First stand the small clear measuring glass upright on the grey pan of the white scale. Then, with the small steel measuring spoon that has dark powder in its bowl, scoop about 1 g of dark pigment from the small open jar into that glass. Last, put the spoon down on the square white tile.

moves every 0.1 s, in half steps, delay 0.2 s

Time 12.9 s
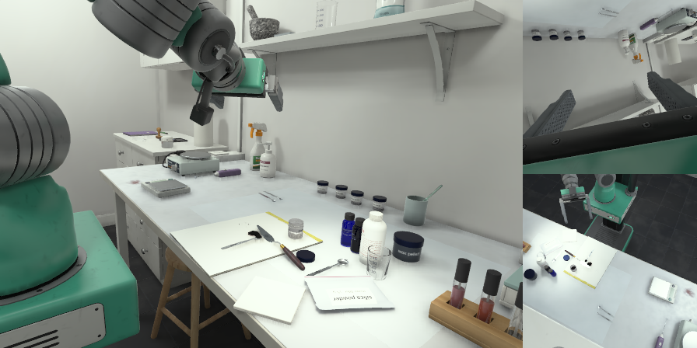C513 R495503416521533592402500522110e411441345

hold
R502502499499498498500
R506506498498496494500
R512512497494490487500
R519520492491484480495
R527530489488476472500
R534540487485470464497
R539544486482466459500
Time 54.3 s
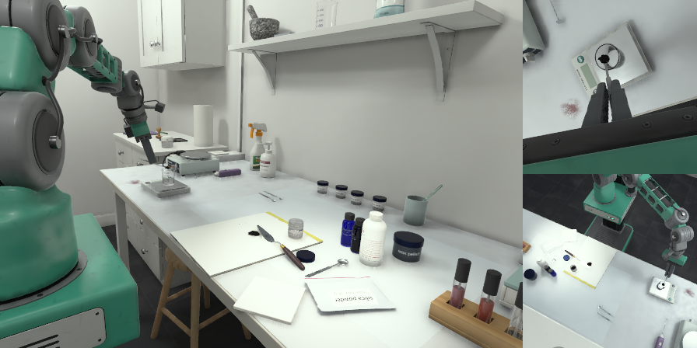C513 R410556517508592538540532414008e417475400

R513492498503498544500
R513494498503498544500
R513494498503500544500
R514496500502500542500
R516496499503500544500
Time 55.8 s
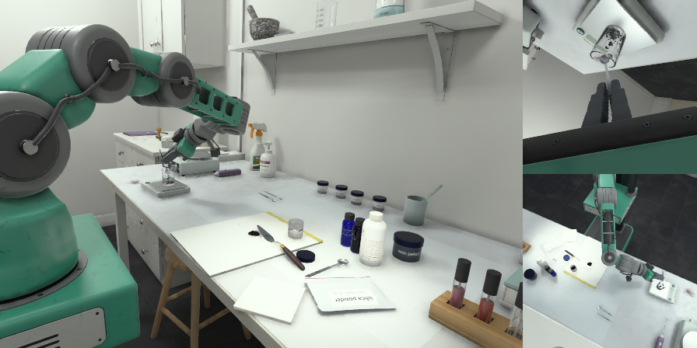C513 R421555516426550545487555417008e457498408

R506504498503508522500
R504504499503506515500
hold
hold
hold
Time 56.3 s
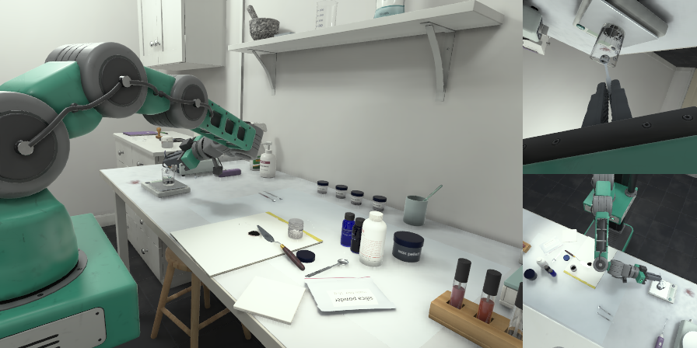C513 R423556515420533551471553420008e460504408

hold
R497498499499500496500
R496494501498498489500
R493486500497496478500
R489482502496496469500
R487478502495494460500
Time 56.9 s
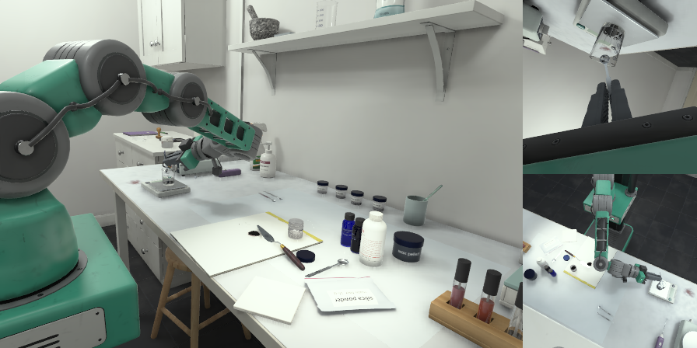C513 R422555515421536550474554420008e458500408

R485476503494494451500
R489476498493494450500
R494476492492494452500
R514482481490498461500
R530488470489502469500
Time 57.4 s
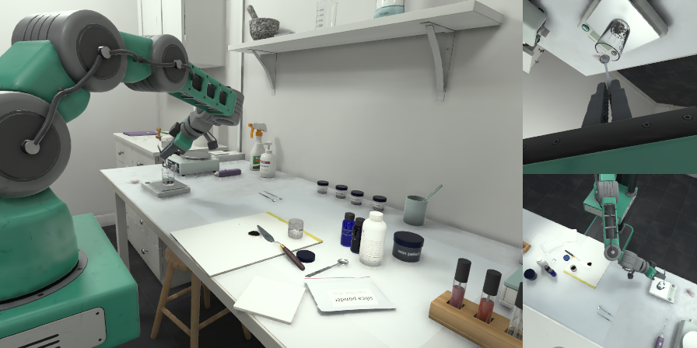C513 R419550515438564544498555417008e448482404

R551492454488506479500
R567494445486508486500
R580496439484510491500
R581498438484510491500
R583498437486512493500
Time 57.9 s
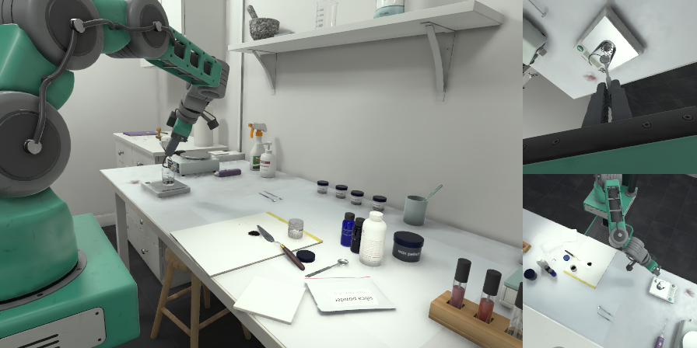C513 R430547506454580539506546412008e446471395

R583498437486512493500
R583502437484512494500
R583504437483512492500
R583506437484512494500
R583508437486512493500
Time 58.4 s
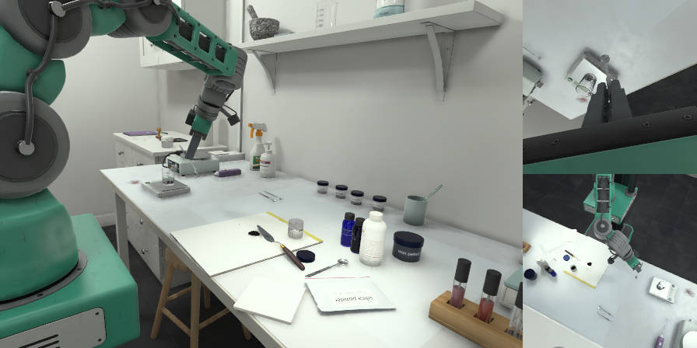C513 R452547488463587532498534406008e450464387

R584510439486510493500
R583510437483510492500
R584510439483512492500
R582512440486512493500
R584512439486512493500
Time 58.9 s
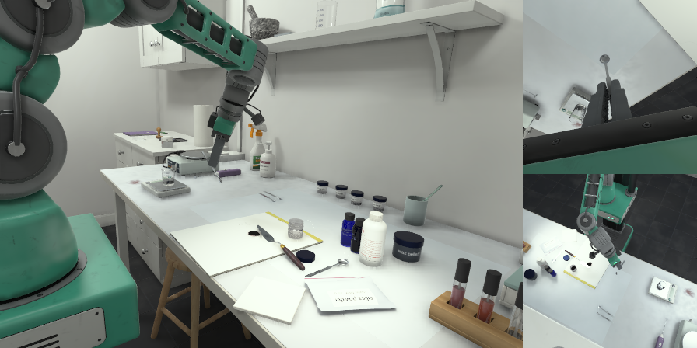C513 R471549474470592524491523403008e454462381

R584512439486512493500
R582512440484512491500
R582514440484512491500
R579514442486510493500
R576514444487510495500
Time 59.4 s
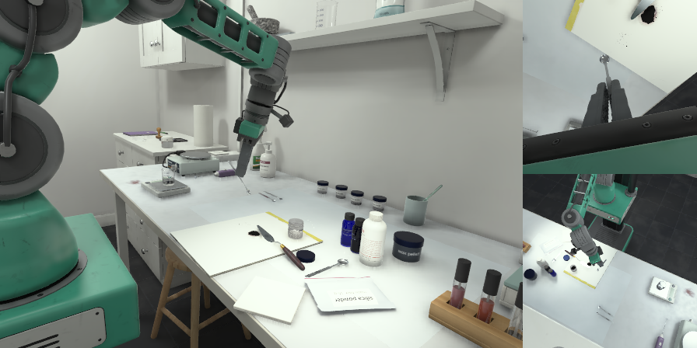C513 R492552459478596515482512402008e458462377

R567512452488510493500
R559512458488508493500
R550514464489506495500
R544514468492506496500
R538512474495506496500
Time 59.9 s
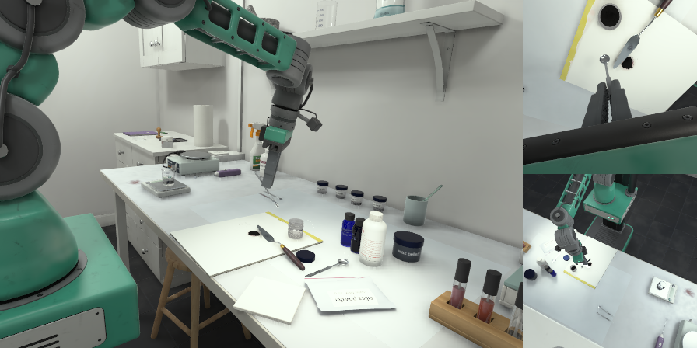C513 R509555446483598507475502403008e462464376

R532510479495504496500
R522508485
R513506491496502498500
R507500496
hold
